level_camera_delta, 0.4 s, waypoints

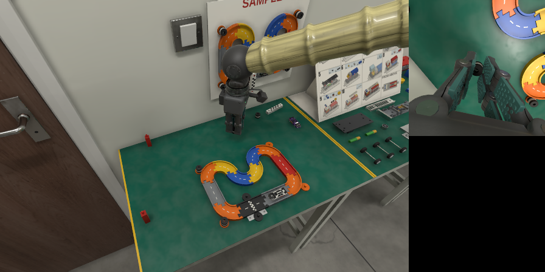R 75 509 529, 1 100 5, -38 5 -93, 15. Base. Camera 583, -4 72 69, 100 5 0

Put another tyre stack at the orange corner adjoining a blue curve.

R608510479496553501497 B500500500
